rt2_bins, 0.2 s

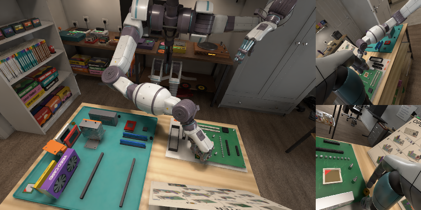R 752 247 42, 3 4 -100, 66 75 5, 14, tips 22 34 153, 23 83 154, 9 54 88. L 331 429 386, 0 0 -100, -77 64 0, 119, tips 21 12 152, 34 -127 155, 9 -129 155. Base. Camera 1156 66 694, -74 -7 -67, -15 99 7

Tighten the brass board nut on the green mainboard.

0 127 129 129 127 128 145 226 128 128 128 128 128 128 128 128 129 128 128 128 128 128 128 0 128 128 128 128 128 128 128 128 128 128 128 128
